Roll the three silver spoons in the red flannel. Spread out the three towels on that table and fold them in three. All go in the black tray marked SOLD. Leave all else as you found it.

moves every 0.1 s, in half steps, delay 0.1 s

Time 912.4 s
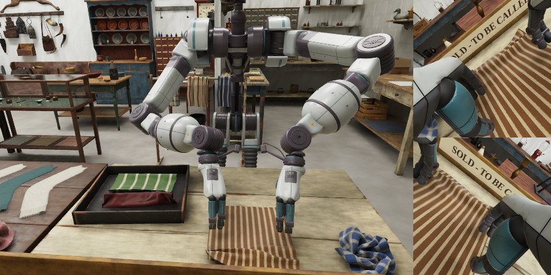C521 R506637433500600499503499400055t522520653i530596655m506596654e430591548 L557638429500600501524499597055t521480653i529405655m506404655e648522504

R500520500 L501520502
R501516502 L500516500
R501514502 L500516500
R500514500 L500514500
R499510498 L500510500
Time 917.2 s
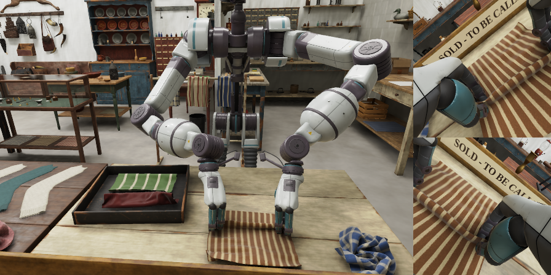C521 R506644433500600499503499400000t522550651i529569654m506568652e431593549 L557645429500600500524500597000t522449651i529431654m506431652e647526504

R499472498i500487495m501497499 L499472498m500503499
R500464500t502517494 L497464499e504474500
R500462500m500497499 L498460501i499514495e504470500
R500460500502500499500 L500458500m500503499e507470501
R500454500 L499454498e508468503
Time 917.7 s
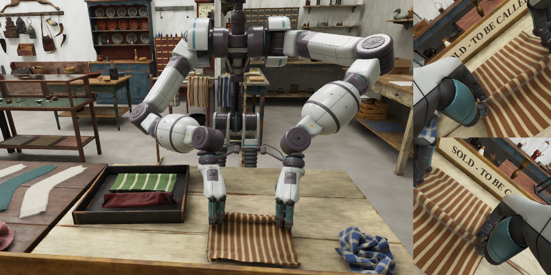C521 R506637433500600499503499400000t522550651i530569654m506567652e430591548 L557639429500600500524500597000t522449651i530430654m506432652e648521504

R501448497i500486495m500497499 L501448497e509466505
R499436494 L500436496t502483494m500503499e509458505
R497430495m500497499 L498430496500500500500e509456505
R496426495t501517494m500497499 L496426495e507454505
R495420494 L495420494i499515494m500504499e505450506
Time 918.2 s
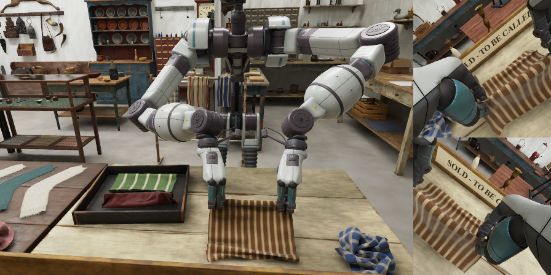C521 R506621432500600499503499400000t522550651i531568654m506566652e428585544 L557622428500600500524500597000t522449651i530430654m506433652e651511506

R497418493t502518493i498486494 L495418494t502483493e506450508
R496422495i498485494m501496499 L496422497e506454508
R496424495 L496422495i500516494e504456509
R494426496t502518493 L494424496e504458509
R491428500 L490430503e502462508
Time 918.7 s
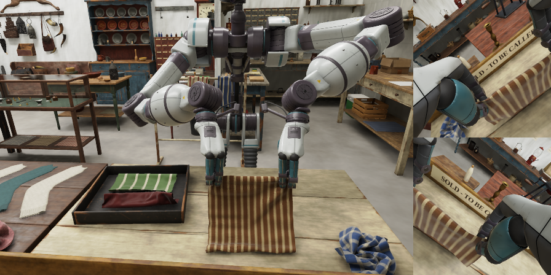C521 R504599431500600499503499400000t522550651i529569654m506566653e427577538 L556600427500600500524500597000t522449651i529430654m506433653e653498508

R488434508501498502500 L489434510t502482493e502464508
R482428513i500484494m500496498 L483426515500498500500e503460510
R477432522 L478430524e500460509
R474430524502498499500 L474432528e497462508
R472432525 L472430529500498500500e495462507
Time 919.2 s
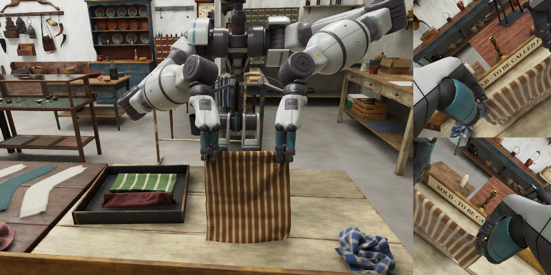C521 R501580434499600499504499400000t522550652i530569654m506565653e423569535 L552581430500600500523500597000t522449652i529431654m506434653e654488510

R475440526502498499500 L472438529e491468504
R476446525500496500500 L474446528502498499500e491470504
R478452519 L478452524e491472504
R483462515 L483462519502498499500e493476503
R489480510 L492480511
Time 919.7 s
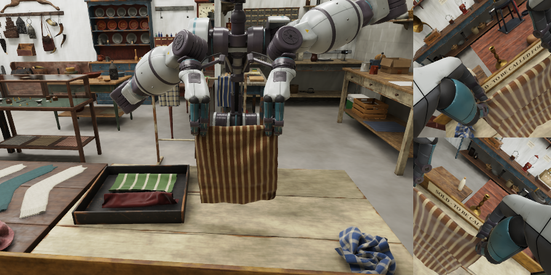C521 R494565440500600499506499400000t522550652i530569654m506565653e416562536 L545565437500600499522501598000t522449652i529431654m506434653e652479512

hold
hold
hold
hold
hold
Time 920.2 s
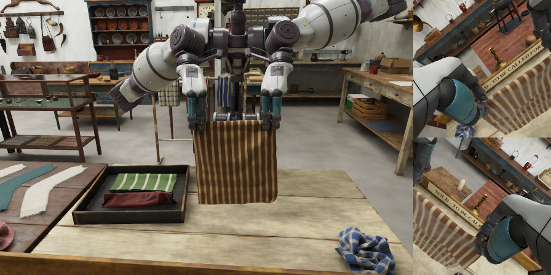C521 R493561442500600500507500400000t522550652i530569654m506565653e415561536 L544562439500600500521500598000t522449652i529431654m506434653e652478513

L498498501
L498498501
hold
hold
hold
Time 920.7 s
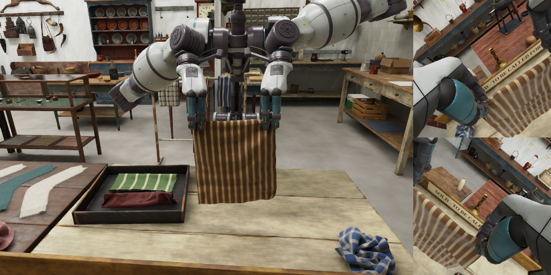C521 R492561442500600500506500400000t522550652i530569654m506565653e415561536 L544561439500600500521500598000t522449652i529431654m506434653e652477513

hold
hold
hold
hold
hold
